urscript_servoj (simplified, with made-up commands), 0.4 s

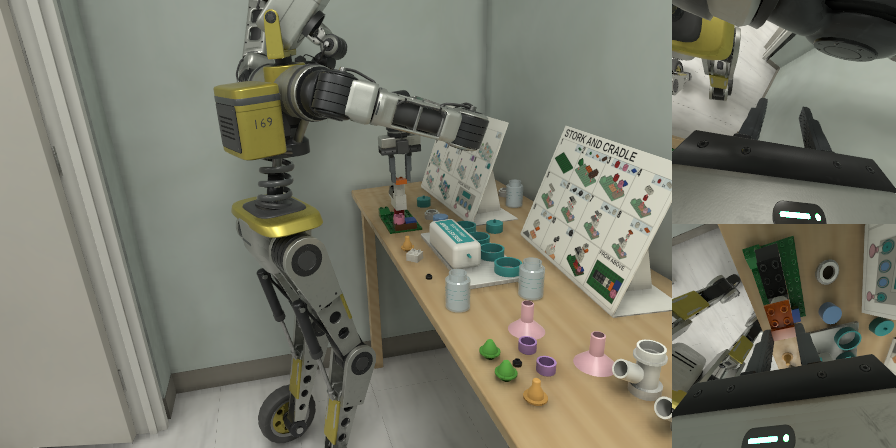R joints 67 27 -80 118 -108 98 22, 335 -56 154, 0 0 -100, 91 -41 0, 31. L joints 159 27 -136 138 -25 87 -116, 156 204 352, -49 38 -78, 9 92 39, 46. Torso joints 456. Base. Camera -495 -1153 552, 45 82 -36, 86 -51 -9
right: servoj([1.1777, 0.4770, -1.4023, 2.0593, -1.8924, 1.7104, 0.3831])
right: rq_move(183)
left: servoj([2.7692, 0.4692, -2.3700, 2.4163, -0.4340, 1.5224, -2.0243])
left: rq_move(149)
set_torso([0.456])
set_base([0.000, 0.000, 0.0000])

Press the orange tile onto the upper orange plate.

right: servoj([1.1765, 0.4777, -1.4029, 2.0589, -1.8926, 1.7090, 0.3823])
right: rq_move(149)
left: servoj([2.7695, 0.4694, -2.3699, 2.4154, -0.4337, 1.5236, -2.0247])
set_base([0.000, 0.000, -0.0002])
